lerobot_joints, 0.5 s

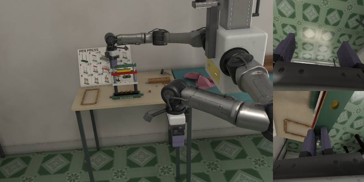R joints 77 50 -68 64 -103 96 -19, 622 -469 1010, 0 0 -100, -51 86 0, 14. L joints 66 90 -62 130 92 -93 41, 341 419 1049, 0 0 -100, 0 -100 0, 94. Torso joints 344. Base. Camera 457 1200 1628, 1 -89 -45, -100 2 -8
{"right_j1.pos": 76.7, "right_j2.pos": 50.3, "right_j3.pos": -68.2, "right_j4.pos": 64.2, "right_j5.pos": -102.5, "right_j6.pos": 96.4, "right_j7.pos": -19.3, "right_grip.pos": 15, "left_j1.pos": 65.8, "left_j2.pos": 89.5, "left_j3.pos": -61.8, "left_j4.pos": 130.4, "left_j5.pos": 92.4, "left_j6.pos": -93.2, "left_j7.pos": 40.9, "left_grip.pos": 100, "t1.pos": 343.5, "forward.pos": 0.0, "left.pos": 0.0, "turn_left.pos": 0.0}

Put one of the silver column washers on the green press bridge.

{"right_j1.pos": 75.9, "right_j2.pos": 51.6, "right_j3.pos": -68.2, "right_j4.pos": 66.0, "right_j5.pos": -102.2, "right_j6.pos": 96.2, "right_j7.pos": -18.8, "right_grip.pos": 0, "left_j1.pos": 65.7, "left_j2.pos": 89.8, "left_j3.pos": -61.9, "left_j4.pos": 130.7, "left_j5.pos": 92.5, "left_j6.pos": -93.0, "left_j7.pos": 41.0, "left_grip.pos": 100, "t1.pos": 343.3, "forward.pos": 0.1, "left.pos": 0.0, "turn_left.pos": 0.0}
